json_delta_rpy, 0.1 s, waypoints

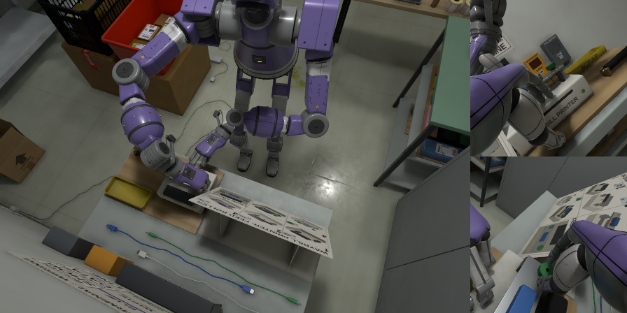R 550 -110 110, 0 0 -100, 13 99 0, 11, tips 16 28 124, 15 65 126, 7 44 65, -10 41 57. L 446 -152 52, 45 -27 -85, -73 44 -52, 60, tips 15 -9 124, 24 -85 126, 6 -84 126, -10 -40 66. Base. Camera 887 151 1086, -43 -15 -89, -22 97 -6

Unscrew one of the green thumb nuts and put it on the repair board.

{"right": {"position": {"x": 0.7, "y": -0.3, "z": -0.3}, "rotation": {"roll": -0.1, "pitch": 0.1, "yaw": 47.9}, "grip": 0.00, "thumb": {"thumb_x": 0.0, "thumb_y": 11.0, "thumb_z": -3.0}, "index": {"index_x": 1.8, "index_y": -12.3, "index_z": -3.3}, "middle": {"middle_x": 0.0, "middle_y": 1.0, "middle_z": -1.4}, "ring": {"ring_x": 0.0, "ring_y": 1.7, "ring_z": -1.5}}, "left": {"position": {"x": -0.5, "y": 1.7, "z": -6.9}, "rotation": {"roll": 0.6, "pitch": 1.2, "yaw": 0.1}, "grip": 0.48, "thumb": {"thumb_x": 0.1, "thumb_y": 0.0, "thumb_z": 0.0}, "index": {"index_x": -0.1, "index_y": 0.4, "index_z": 0.0}, "middle": {"middle_x": -0.2, "middle_y": 9.0, "middle_z": -0.4}, "ring": {"ring_x": 0.1, "ring_y": -0.3, "ring_z": -0.4}}, "base": {"forward": -0.5, "left": -0.6, "turn_left": 0.0}}
